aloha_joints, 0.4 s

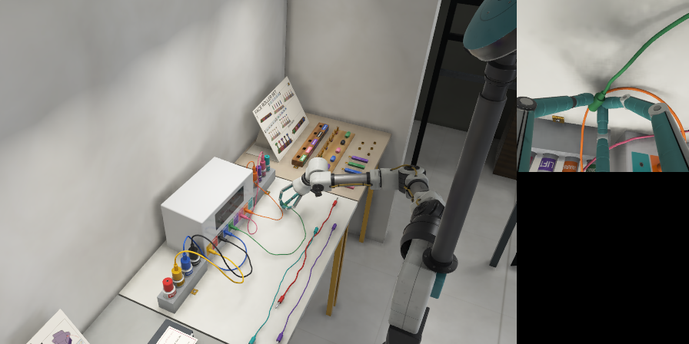R joints 38 66 -50 93 59 -54 -47, 658 -498 885, 50 3 -87, 25 95 18, 6, tips 0 -20 198, 4 2 199, -3 1 199. Torso joints 430. Base. Camera -9 978 2341, 37 -69 -62, -88 -47 0
[0.669, 1.150, -0.878, 1.629, 1.029, -0.935, -0.817, 0.03, 0.000, -0.020, 0.198, 0.004, 0.002, 0.199, -0.003, 0.001, 0.199, 0.430, 0.000, 0.000, 0.000]

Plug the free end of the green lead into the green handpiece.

[0.696, 1.183, -0.786, 1.628, 1.219, -1.001, -0.614, 0.17, 0.000, 0.001, 0.191, -0.026, -0.015, 0.182, 0.027, -0.016, 0.182, 0.430, 0.000, 0.000, 0.000]
